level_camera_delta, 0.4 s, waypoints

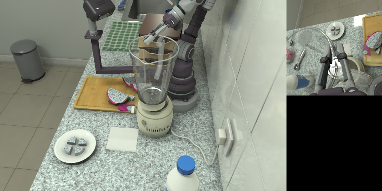R 17 407 715, -75 61 -26, -16 23 96, 7. Camera 773, 0 67 74, 100 0 0

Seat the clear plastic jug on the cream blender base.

R515504524499505500493
